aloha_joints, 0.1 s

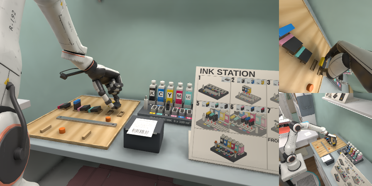R joints -18 24 103 -74 47 44, 689 55 57, -4 -48 -87, 100 -5 -1, 23, tips 21 36 176, 21 96 178, 9 64 89, -14 60 79, -31 59 72. Torso joints 472. Base. Camera -72 -251 347, 93 23 -28, 24 -97 2
[-0.319, 0.424, 1.805, -1.297, 0.824, 0.764, 0.17, 0.021, 0.036, 0.176, 0.021, 0.096, 0.178, 0.009, 0.064, 0.089, -0.014, 0.060, 0.079, -0.031, 0.059, 0.072, 0.472, 0.000, 0.000, 0.000]

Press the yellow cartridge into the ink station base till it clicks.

[-0.254, 0.392, 1.805, -1.094, 0.684, 0.735, 0.06, 0.022, 0.048, 0.174, 0.023, 0.083, 0.175, 0.009, 0.064, 0.089, -0.014, 0.060, 0.080, -0.031, 0.059, 0.073, 0.472, 0.000, 0.000, 0.000]
